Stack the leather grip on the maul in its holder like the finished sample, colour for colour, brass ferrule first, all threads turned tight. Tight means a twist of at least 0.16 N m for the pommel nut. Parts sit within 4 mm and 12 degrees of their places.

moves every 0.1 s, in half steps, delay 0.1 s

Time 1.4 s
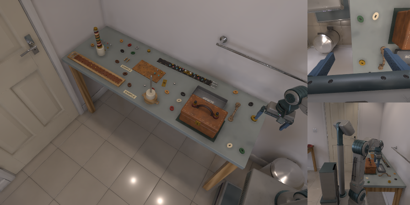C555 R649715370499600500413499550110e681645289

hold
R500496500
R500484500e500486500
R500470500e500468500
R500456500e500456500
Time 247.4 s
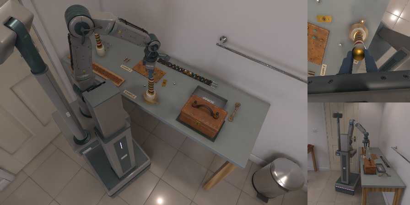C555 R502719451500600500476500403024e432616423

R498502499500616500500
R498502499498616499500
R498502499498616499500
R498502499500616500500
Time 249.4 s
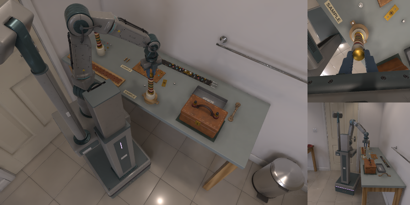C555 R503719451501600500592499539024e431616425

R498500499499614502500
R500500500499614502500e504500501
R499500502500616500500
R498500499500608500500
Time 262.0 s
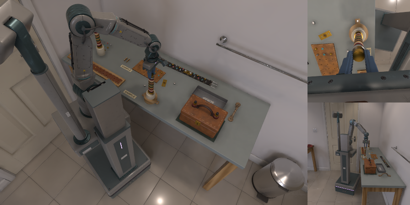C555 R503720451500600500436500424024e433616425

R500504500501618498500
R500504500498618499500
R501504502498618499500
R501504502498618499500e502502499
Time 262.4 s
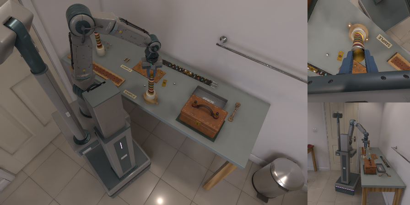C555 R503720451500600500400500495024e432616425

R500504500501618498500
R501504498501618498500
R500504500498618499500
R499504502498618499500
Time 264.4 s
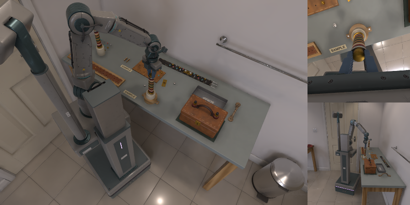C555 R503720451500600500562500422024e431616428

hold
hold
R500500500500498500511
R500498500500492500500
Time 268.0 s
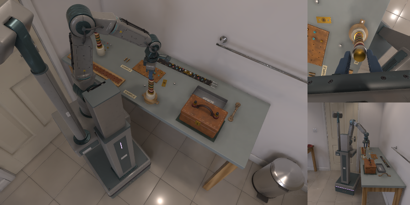C555 R503720451500600500483500401035e433616424

hold
hold
R500500500
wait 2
R500502500500516500500
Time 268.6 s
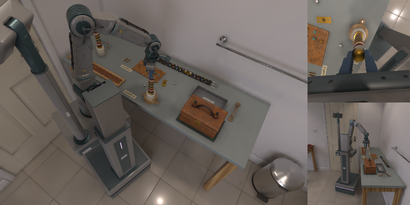C555 R503720451500600500483500401024e433616424

R500504500500534500500
R500506500500568500500
R499506502501598498500
R499506502501616498500
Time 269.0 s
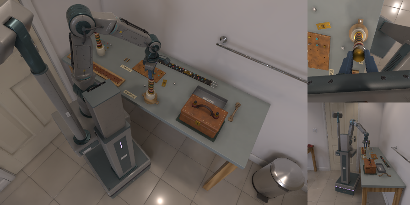C555 R503720450500600500460500408024e433616425

R499506502498618499500
R502506501500618500500
R500506500501618498500
R500506500499620498500
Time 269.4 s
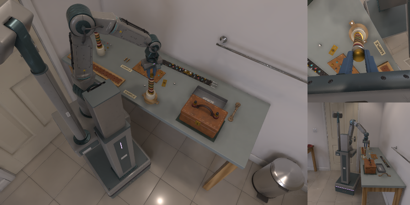C555 R503720451500600500406500466024e433616425

R499504502498620499500
R501504502498618499500e504500499
R500504500501618498500
R501504498501620498500
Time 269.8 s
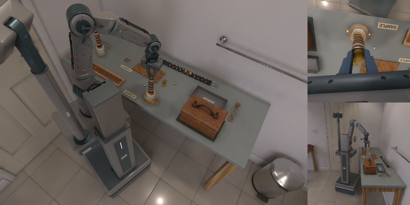C555 R503720451500600500412500547024e432616425

R500504500498620499500
R501504502498620499500
R500504500498618499500
R500504500499618498500
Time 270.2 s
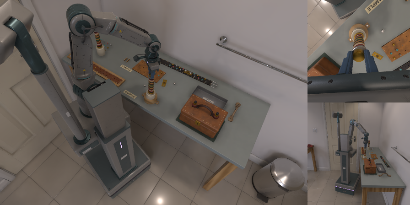C555 R503720451500600500476500597024e432616425

R500504500499620498500
R500504500498620499500
R501504498500618500500
R500504500500618500500
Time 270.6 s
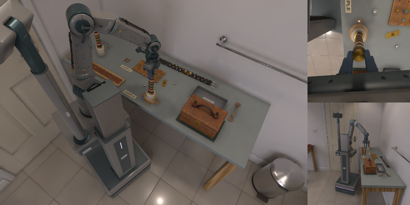C555 R503720451500600500555500583024e432616426

R500504500498620499500
R500504500498620499500
R500504500498612499500
R500504500500572500500
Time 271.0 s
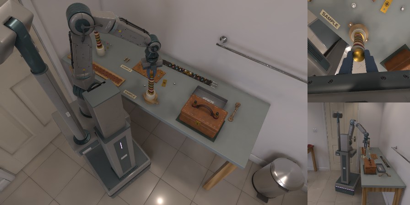C555 R503720451500600500599500515024e432616427

R500504500500530500500
hold
hold
R499502502498500499511
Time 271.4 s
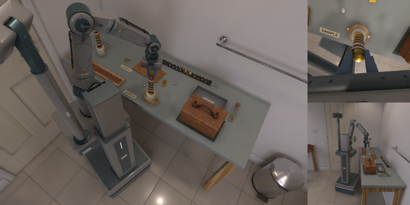C555 R503720451500600500599500483024e431616428

R499500502498492499500
R500500500500456500500
R501498498499418502500
R501500498499396502500
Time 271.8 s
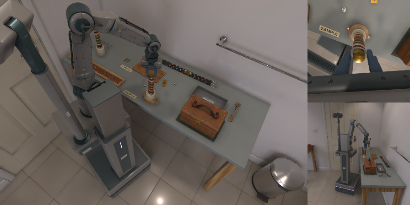C555 R503721451500600500600500495035e431616427

R500500500499390502500
R500500500501388502500
R500500500502388501500
R500500500500390500500
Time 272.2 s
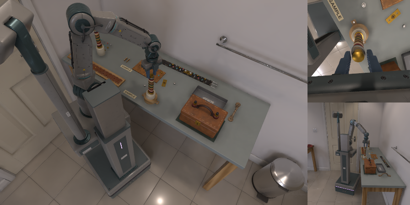C555 R503720451500600500576500565035e432616427

R500500500500390500500
R500500500499390502500
R500500500499388502500
R500500500499388502500
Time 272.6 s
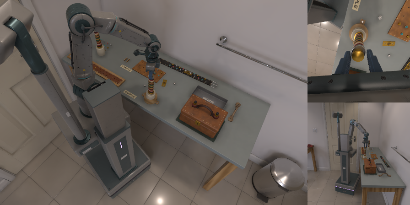C555 R503720451500600500508500600035e432616426

R500500500500390500500
R500500500500390500500
R500500500499390502500
R500500500499388502500
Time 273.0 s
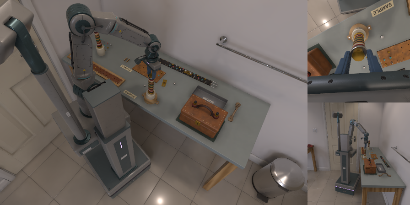C555 R503720451500600500435500576035e432616426

R500500500501390502500
R500500500502390501500
R500500500500390500500
R500500500500388500500
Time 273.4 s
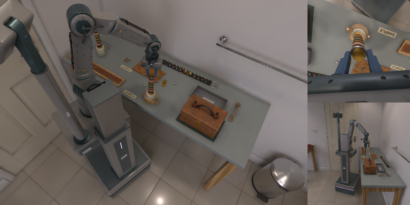C555 R503720451500600500400500508035e432616425

R500500500499388502500
R500500500499390502500
R500500500500390500500
R500500500502390501500
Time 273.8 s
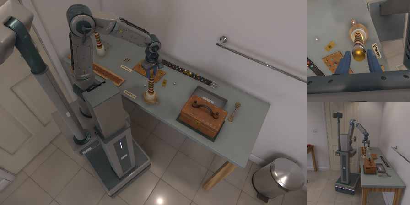C555 R503720451500600500424500435035e433616425

R500500500502396501500
R500500500500432500500
hold
R500500500500496500500
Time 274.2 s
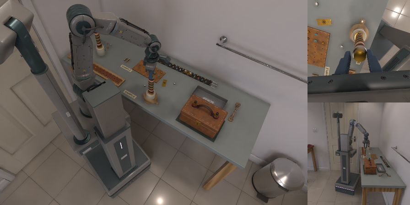C555 R503721451500600500481500402035e433616424

R500500500500500500479
hold
hold
hold
